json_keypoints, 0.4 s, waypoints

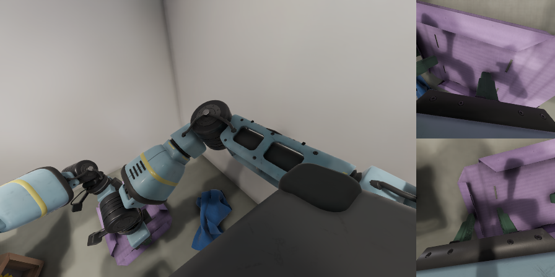R 397 58 25, 5 1 -100, 98 18 6, 50. L 552 87 16, -24 -32 -92, 95 12 -29, 0. Base. Camera 150 -46 582, 64 -42 -65, -55 -84 0
{"right": {"points": [390.8, 56.9, 145.2, 362.9, 52.0, 23.5, 431.9, 64.4, 27.4]}, "left": {"points": [580.6, 125.9, 126.0, 561.6, 88.4, 13.2, 542.6, 86.1, 18.9]}, "base": [0.0, 0.0, 0.000]}

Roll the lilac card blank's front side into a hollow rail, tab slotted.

{"right": {"points": [371.7, 52.7, 137.6, 343.9, 47.7, 15.8, 412.8, 60.2, 19.7]}, "left": {"points": [579.0, 124.3, 109.1, 560.1, 86.9, -3.9, 540.6, 84.6, 2.0]}}
